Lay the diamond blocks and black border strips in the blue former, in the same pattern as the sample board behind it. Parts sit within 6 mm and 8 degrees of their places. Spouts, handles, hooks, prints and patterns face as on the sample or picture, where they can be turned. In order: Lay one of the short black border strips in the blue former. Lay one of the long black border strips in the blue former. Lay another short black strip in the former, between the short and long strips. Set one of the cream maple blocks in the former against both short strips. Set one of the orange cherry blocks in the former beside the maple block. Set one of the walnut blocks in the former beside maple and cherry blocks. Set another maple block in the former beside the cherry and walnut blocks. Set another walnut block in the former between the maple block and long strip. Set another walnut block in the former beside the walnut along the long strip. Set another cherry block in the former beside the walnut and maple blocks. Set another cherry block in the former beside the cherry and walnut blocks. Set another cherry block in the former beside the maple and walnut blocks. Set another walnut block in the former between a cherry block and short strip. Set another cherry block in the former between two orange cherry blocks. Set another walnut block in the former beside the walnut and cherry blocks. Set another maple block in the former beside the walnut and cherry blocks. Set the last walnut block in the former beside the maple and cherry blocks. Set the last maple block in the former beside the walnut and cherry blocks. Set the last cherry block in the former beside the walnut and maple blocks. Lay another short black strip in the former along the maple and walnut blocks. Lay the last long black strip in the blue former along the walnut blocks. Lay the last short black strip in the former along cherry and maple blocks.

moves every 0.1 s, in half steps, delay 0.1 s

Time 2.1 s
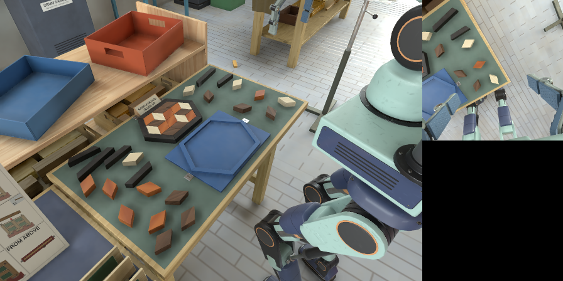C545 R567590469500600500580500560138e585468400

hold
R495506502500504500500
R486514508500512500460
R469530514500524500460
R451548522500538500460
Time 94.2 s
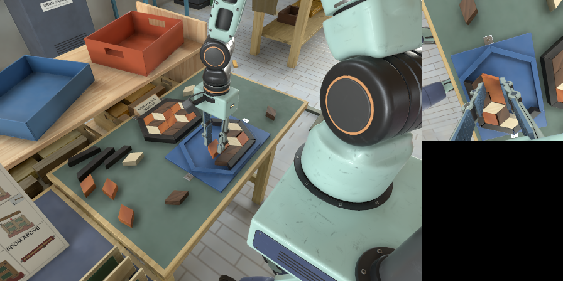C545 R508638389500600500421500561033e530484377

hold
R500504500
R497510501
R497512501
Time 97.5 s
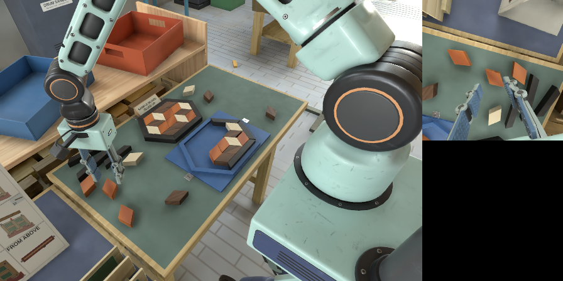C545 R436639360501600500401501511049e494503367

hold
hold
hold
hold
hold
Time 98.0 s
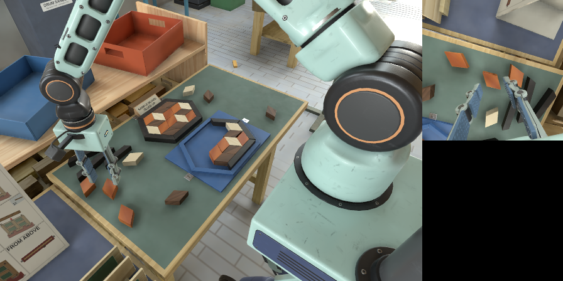C545 R435639360500600500401500511049e494503367

R502510501
R504522501
R502530501
R500532500
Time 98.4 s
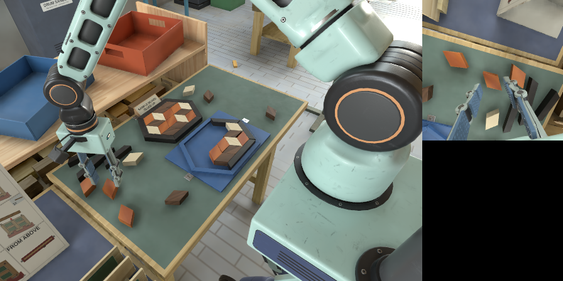C545 R436643360500600500401500511049e492506367

R502526501500498500500
R499516502
R499506502
hold
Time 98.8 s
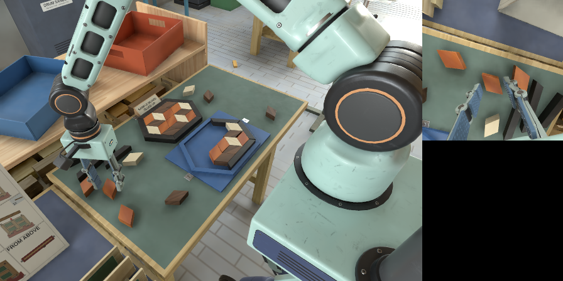C545 R436647361500600500401500510049e491508367

hold
R500500500500500500481
hold
hold
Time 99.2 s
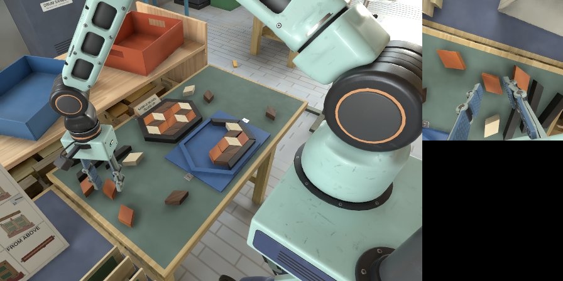C545 R436647361500600500401500510038e491508367

hold
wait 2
R500490500500500500496
R502478501
R507462505500502500500
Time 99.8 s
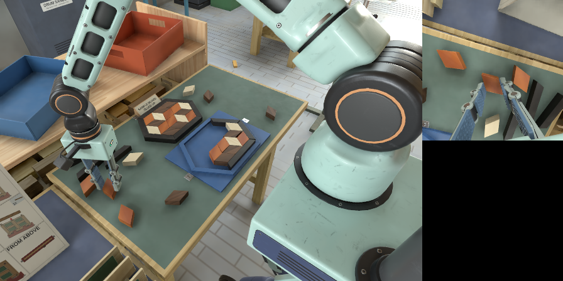C545 R436645361500600500401500510033e492507367

R515452510500504500500
R536458524500508500500
R558472539500512500500
R579486556498516499500
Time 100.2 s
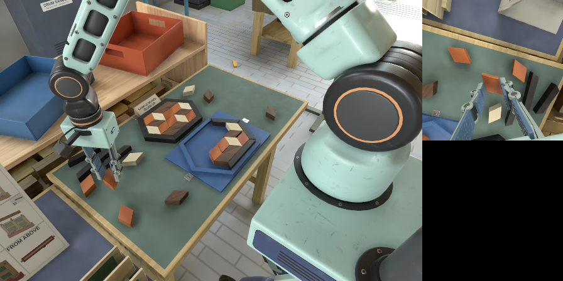C545 R442637364499600501401499515033e500498369

R597496567498520499500
R606500575499522497500
R611500574501522498500
R609500573501522498500
